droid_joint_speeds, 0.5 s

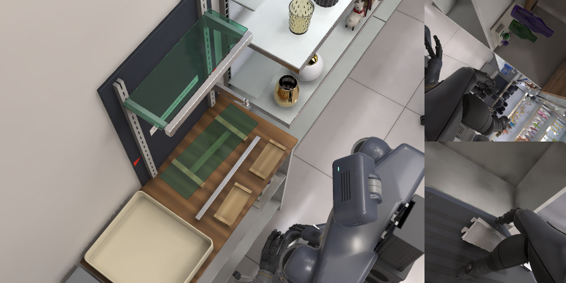R joints -11 -26 -31 50 74 36 -37, 148 -78 276, 7 13 -99, 99 -14 5, 96, tips 48 -13 119, 22 105 124, 4 136 116, -15 131 110, -29 107 100. L joints -2 -28 16 83 99 -95 40, 228 62 624, 2 -79 61, -37 56 74, 48, tips 15 -15 124, 21 -79 125, 4 -78 125, -12 -79 122, -28 -81 109. Torso joints 364. Base. Camera 29 594 2528, 30 -34 -89, -81 -58 -5

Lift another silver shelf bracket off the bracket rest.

[0.01, 0.07, -0.06, -0.13, -0.02, 0.03, 0.10, 0.00, 0.000, -0.003, 0.000, 0.000, 0.000, 0.000, 0.000, 0.000, 0.000, 0.000, 0.000, 0.000, 0.000, 0.000, 0.000, 0.00, 0.00, 0.00, 0.00, 0.00, 0.00, 0.00, 0.50, 0.000, 0.000, 0.000, 0.000, 0.000, 0.000, 0.000, 0.000, 0.000, 0.000, 0.000, 0.000, 0.000, 0.000, 0.000, 0.000, 0.000, 0.000, 0.000]
